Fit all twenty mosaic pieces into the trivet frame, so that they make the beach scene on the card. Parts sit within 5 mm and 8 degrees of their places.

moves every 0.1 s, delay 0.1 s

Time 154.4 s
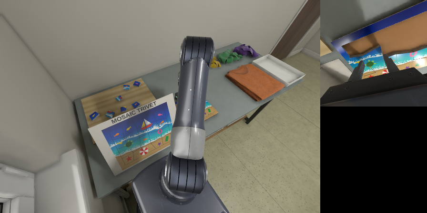C553 R544689389509598480590500543053e532565349 E471553

R482494523502508501500
R470496533502513501500
R458496538503516501500
R451497536503517501500
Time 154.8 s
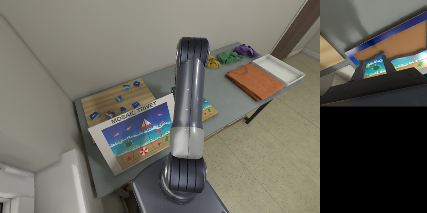C553 R536686398506598482595500531049e528568351 E471553

R443497532503519501500
R440498523504518501500
R437498516504518500500
R434498509504519500500
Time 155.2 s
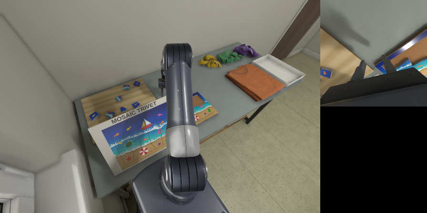C553 R513685412501599485600500505049e517575355 E471553

R433499503504519500500
R434500498504518501500
R435500495503518500500
R434500495503519500500
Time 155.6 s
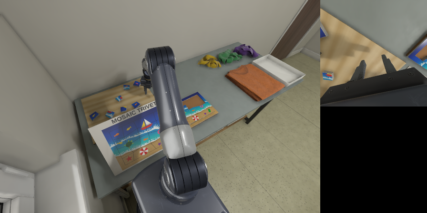C553 R484685415498600491597500477049e502577354 E471553

R434501494503519500500
R435502495504518499500
R435503498503518499500
R440503500503517499500
